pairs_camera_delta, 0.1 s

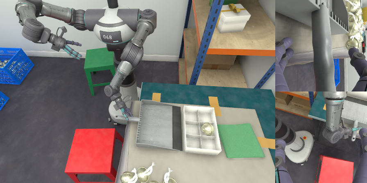R -249 -175 687, 78 29 55, 22 70 -68, 83, tips 0 -50 96, 8 49 97, -8 49 97. L -42 135 821, 53 84 -13, -19 -3 -98, 67, tips 0 39 96, 8 -39 97, -8 -38 97. Camera 776, -7 -61 -79

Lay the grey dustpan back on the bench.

R: position x=+0 y=+0 z=+0 | L: position x=-4 y=-30 z=-2 rotation rx=+0.0 ry=+0.0 rz=-0.1 grip=+17 thumb thumb_x=+0 thumb_y=+11 thumb_z=+0 index index_x=+0 index_y=-11 index_z=+0 middle middle_x=+0 middle_y=-11 middle_z=+0
